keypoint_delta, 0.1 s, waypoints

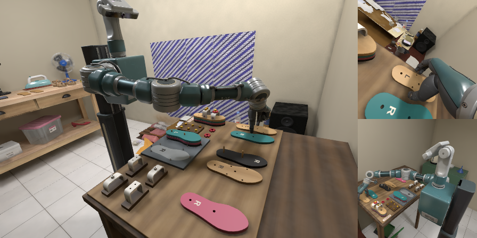R 309 364 701, 1 100 1, 55 -1 83, 63, tips 15 7 125, 24 85 125, 6 86 126, -10 41 66, -21 39 60. Base. Camera 390, -3 39 92, 100 9 0

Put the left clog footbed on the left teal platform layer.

R499507500508500509495500489t500507500i500492500m500491500r500500499l500500500 B500500500
